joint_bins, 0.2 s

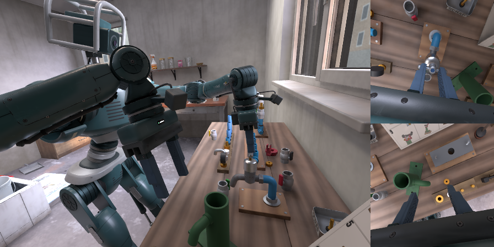R joints 86 64 -68 117 -99 99 59, 449 -294 1039, 30 -6 -95, -16 -99 1, 59. L joints 86 -2 -71 50 -111 98 51, 586 -15 989, 11 0 -99, 4 -100 0, 24. Torso joints 374. Base. Camera 579 -536 1222, -35 89 -28, 94 34 -9

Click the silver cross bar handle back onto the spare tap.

128 128 128 128 128 128 128 138 126 128 127 128 128 126 128 56 128 128 128 128
